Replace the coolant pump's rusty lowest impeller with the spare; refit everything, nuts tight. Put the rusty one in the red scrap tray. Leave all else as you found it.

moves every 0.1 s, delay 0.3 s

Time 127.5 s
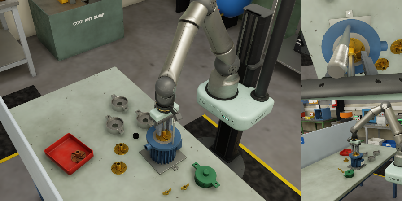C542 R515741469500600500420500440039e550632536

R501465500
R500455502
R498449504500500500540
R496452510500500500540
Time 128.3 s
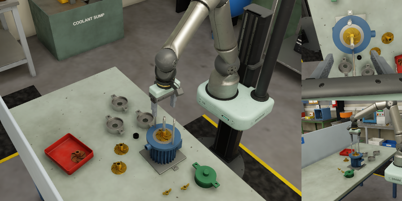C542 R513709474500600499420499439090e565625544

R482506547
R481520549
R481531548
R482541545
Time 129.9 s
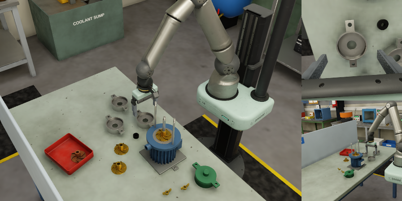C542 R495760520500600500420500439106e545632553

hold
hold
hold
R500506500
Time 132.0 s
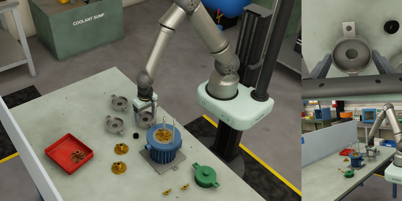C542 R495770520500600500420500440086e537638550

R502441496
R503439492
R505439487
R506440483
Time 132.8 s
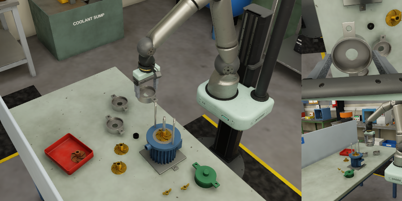C542 R498722513500600500420500440086e570623553

R517465455
R518473452
R518484453
R518495456
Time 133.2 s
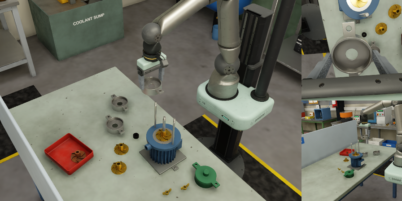C542 R503703500500600500420500440086e575623551

R515506462
R512513470
R507517481
R504518489
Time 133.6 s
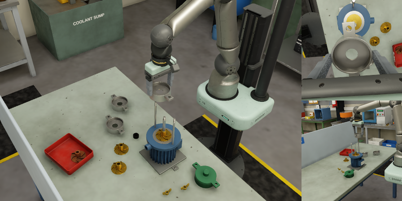C542 R512696477500600500420500440086e568624545

R502514495
R501509498
hold
hold
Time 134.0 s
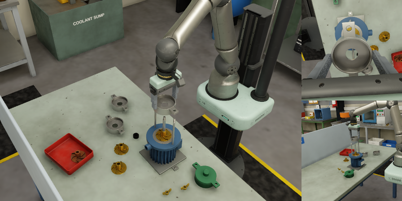C542 R515704470500600500420500440086e564626543

hold
R500499501
R501500501
R501501501
R501502500500499500500
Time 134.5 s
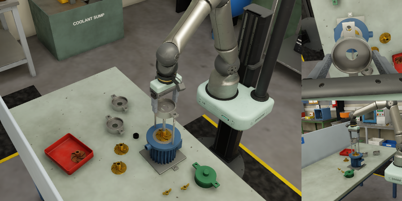C542 R515706469500600500420500440086e564626543

R500503500
R500504500
R500504500
R500504500
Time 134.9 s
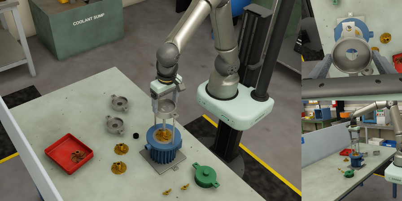C542 R515707470500600500421500439086e564626543

R500504500
R500504500
R500503500
R500501500
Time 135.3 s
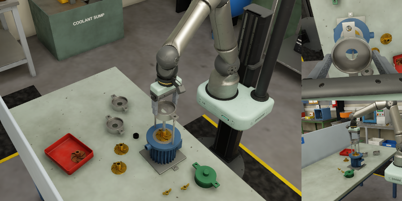C542 R515710470500600500421500439086e563626542

hold
hold
R500505500
R500514500
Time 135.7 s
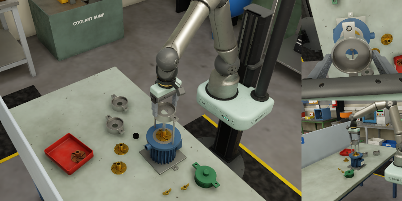C542 R515711470500600500421500439086e563626542

R500524500
R501530501
R501533500e484506497
R500532500e483507496
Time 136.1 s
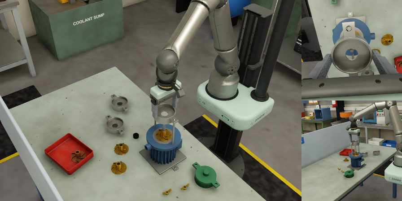C542 R515714470500600500421500439086e562627542

R500530501
R501525501
R500519500
R500515500
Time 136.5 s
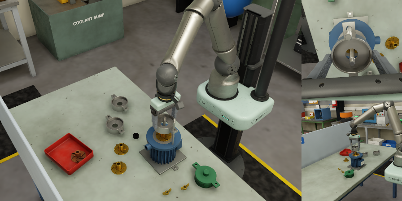C542 R515729470500600500421500439086e555629540

R500511500
R500506500
R500502500
hold
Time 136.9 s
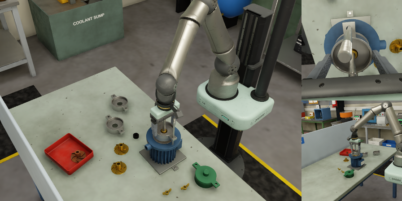C542 R515739470500600500421500439086e551632537

hold
R500499500
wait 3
R500500500500500500518
hold
hold
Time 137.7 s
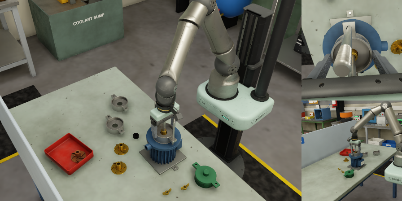C542 R515741470500600500421500439086e550632537

hold
R500498500
R500492500
R500483500
R500474500
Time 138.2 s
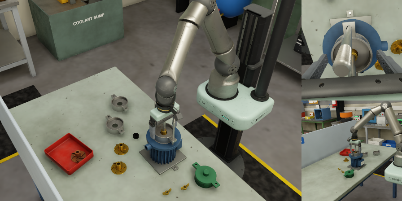C542 R515741470500600500421500439104e550632537

R498466500
R495459499
R490458496
R483465493
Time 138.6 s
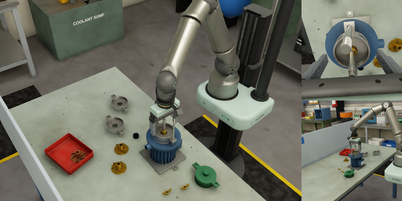C542 R515732470500600500421500439104e555630539

R475475491500500500460
R468488488500500500460
R462502485500500500460
R457516484500500500473
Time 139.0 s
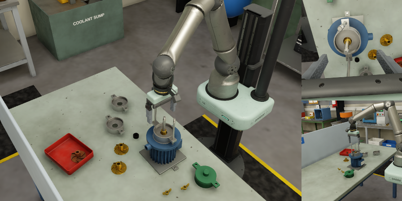C542 R509715467500600500421500439104e555630540

R455527484
R457536483
R460544484
R465549487
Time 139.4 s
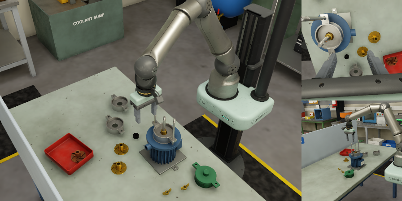C542 R495716462500600500421500439064e544636535

R471550489
R478548491
R484545494
R489540496
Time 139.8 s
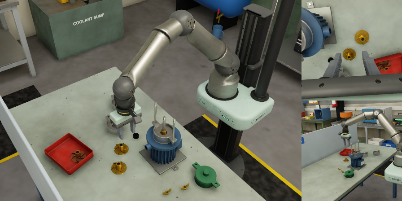C542 R476737455501600501421501439044e526655523

R493534497
R496527498
R498520499
R499514500
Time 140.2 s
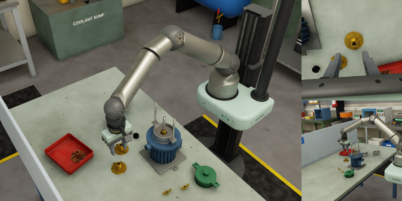C542 R469756452500600500421501439044e520665519

R500509500
hold
hold
hold
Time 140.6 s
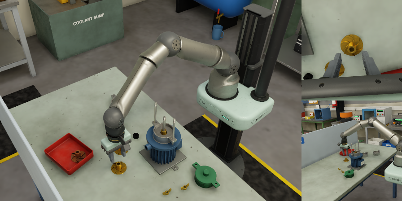C542 R468763452500600500421500439044e518668518

R500507500e496505502
R500515500
R500520500
R500520500
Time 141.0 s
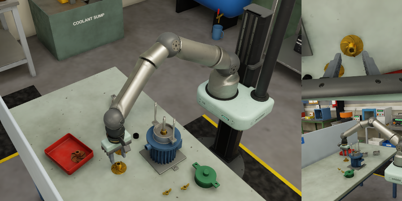C542 R468765452500600500421500439044e517669518

R500517500
R500512500
R500505500
R500502500500500500460
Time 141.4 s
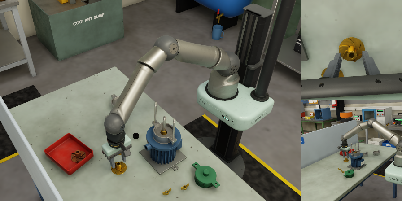C542 R468772452500600500421500439044e516672517

R500500500500500500460
R500500500500500500474
hold
R500498500
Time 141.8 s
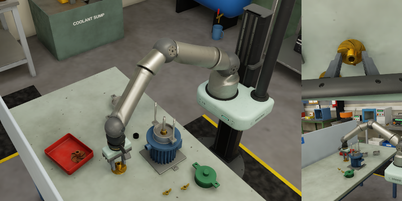C542 R468775452500600500421500439026e515674516

R500492500
R500484500
R501474501
R503464501
R507454502
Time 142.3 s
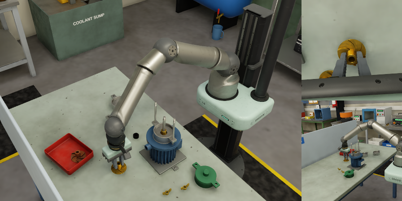C542 R468774452500600500421500439020e515673517

R512447504
R518443507
R523442509
R529445511
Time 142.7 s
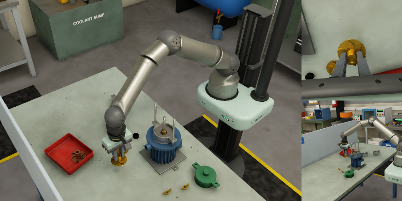C542 R470759452500600500421500439020e519665519

R534448512
R538452514
R541456516
R542463516
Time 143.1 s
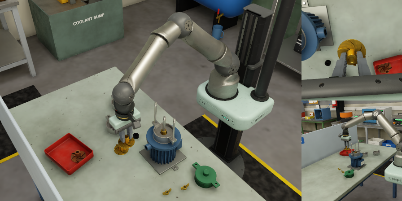C542 R481732457500600500421500439020e534645529

R541471515
R538481514
R534488513
R527497511
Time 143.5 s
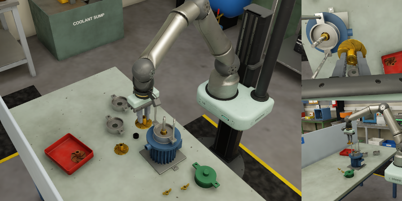C542 R499714464499600500421499439020e551632537

R520505508
R512508504
R505508501
hold
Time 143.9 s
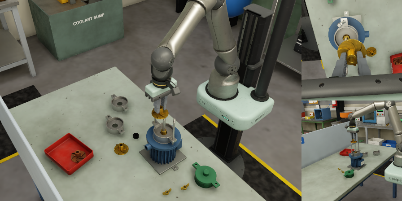C542 R513710469500600500421500439020e562627542

R500501500
hold
hold
hold
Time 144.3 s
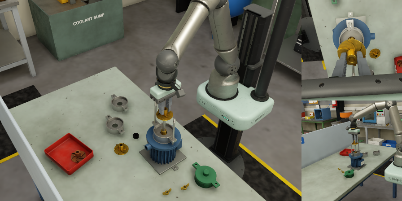C542 R515713470500600500421500439020e562627542

R500500500
R499502500
R499503500
R500504500
R501504500
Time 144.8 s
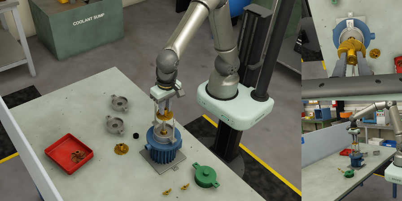C542 R515713469500600500421500439020e562627542

R500504500
R500504500
R500504500
R500504500
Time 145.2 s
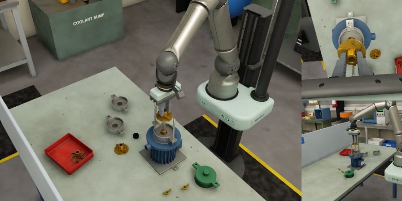C542 R515715470500600500421500439020e561627542

R500503500
hold
R500500500
hold
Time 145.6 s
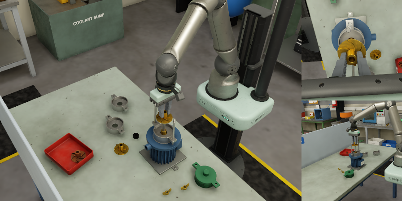C542 R515717470500600500421500439020e560627541

hold
R500505500
R500512500
R500519500e490503499
R500524500
R500523500
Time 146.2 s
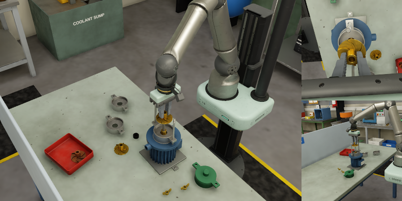C542 R515718470500600500421500439020e560628541

R500520500
R500517500
R500513500
R500509500
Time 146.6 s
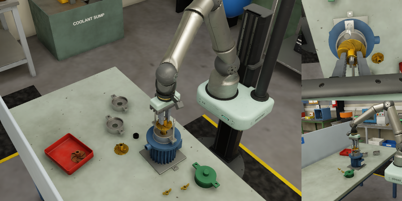C542 R515729470500600500421500439020e555630539

R500506500
R500503500
hold
hold
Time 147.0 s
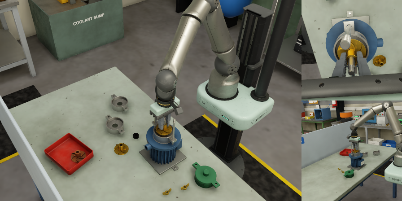C542 R515734470500600500421500439020e553631538

R500501501500501500518
hold
hold
R500500500
R500496500
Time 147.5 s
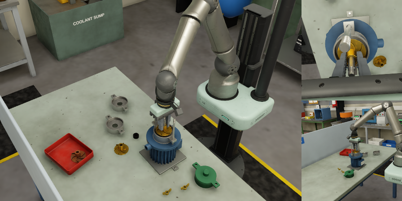C542 R515735470500600500420500440037e553631538

R500490500
R500481500
R500472500
R500465500
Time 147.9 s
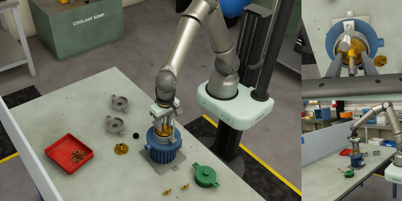C542 R515734470500600500420500440038e554630539

R499461500
R494461504500500500540
R487465510500500500540
R479472515500500500540
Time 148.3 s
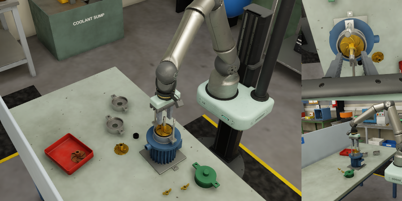C542 R515723470500600500420500440038e558628541

R472480520500500500532
R465490526
R459499531
R455509533
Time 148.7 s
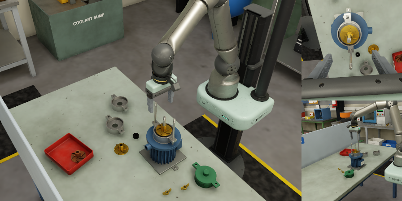C542 R509708474500600500420500440084e562626544

R454517533
R455525532
R458532531500499500500e469514510
R463538528
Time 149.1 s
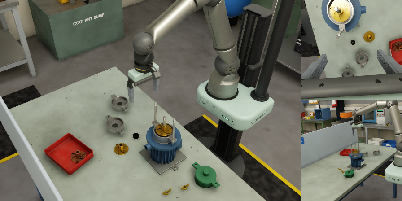C542 R490707488500600500420500440106e554629548

R466543525
R470546521
R475549519
R481549515
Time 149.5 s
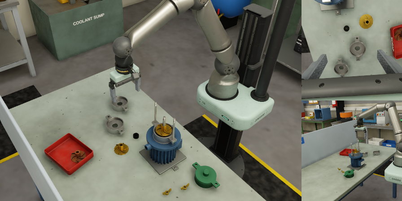C542 R472722501500600500421500439106e540636551

R486547511
R490542507
R494538504
R497532502
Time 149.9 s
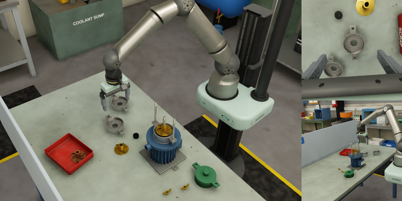C542 R462744509501600500421500439106e528644552

R498525501
R499519501
R500513500
R500507500
